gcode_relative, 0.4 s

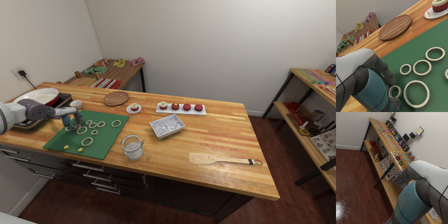R 422 -585 1307, 0 0 -100, 69 -72 0, 119, tips 21 -14 152, 30 130 154, 6 130 155. L 578 688 931, 0 0 -100, -100 -8 0, 26, tips 21 -32 153, 30 -82 155, 5 -75 155. Base. Head 12 41. Camera 148 17 1525, 74 15 -66, 20 -98 0

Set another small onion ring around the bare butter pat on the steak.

T2 G91 G1 X0.0 Y0.0 Z0.0 A0.0 B0.0 C0.0 S9.6
T2 M100 (thumb) -0.1 -4.0 0.3
T2 M100 (index) 0.0 4.6 -1.1
T2 M100 (middle) 0.0 -2.3 -0.1
